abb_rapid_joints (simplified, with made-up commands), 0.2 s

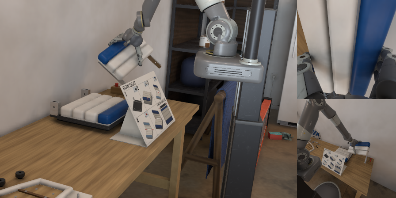R joints 19 32 -17 116 42 -9 -53, 580 -408 330, 42 -51 -75, 83 -13 55, 152, tips 0 -110 164, 30 97 174, 0 97 174, -30 96 173. Torso joints 906. Base. Camera 136 1715 679, 13 -95 -28, -99 -15 7
MoveAbsJ [19.2,31.9,-16.6,115.5,42.2,-8.6,-52.8], v10, fine, tool0;
g_MoveTo 152.3;
Set_thumb [0.0,-110.3,164.0];
Set_index [30.3,96.6,173.9];
Set_middle [0.0,96.6,173.8];
Set_ring [-30.3,96.5,173.5];
Set_torso [905.7];
Set_base [0.0,0.0,0.0];

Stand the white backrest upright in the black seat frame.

MoveAbsJ [27.1,29.9,-2.6,118.3,38.5,-22.3,-42.5], v300, fine, tool0;
Set_thumb [0.0,-73.9,178.5];
Set_index [30.3,78.2,180.6];
Set_middle [0.0,78.2,180.5];
Set_ring [-30.3,79.0,179.8];
